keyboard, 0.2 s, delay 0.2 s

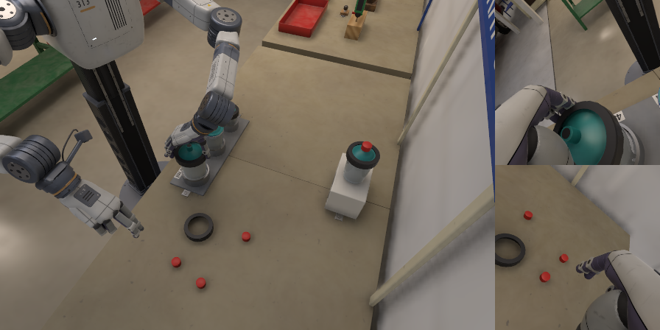R -309 638 344, 0 100 0, 92 0 -40, 96, tips 15 -10 124, 24 104 125, 6 105 126, -9 40 66, -21 39 59. L -175 697 611, 0 100 -4, 97 -1 -25, 93, tips 14 6 124, 20 -103 125, 3 -100 126, -13 -98 122, -28 -104 103. Base. Camera 1731, 0 78 63, 100 1 0

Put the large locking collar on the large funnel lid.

L> a1 r4 w1 i1 x14 thumb -2 23 3 index 0 -15 -1 middle -1 -10 1
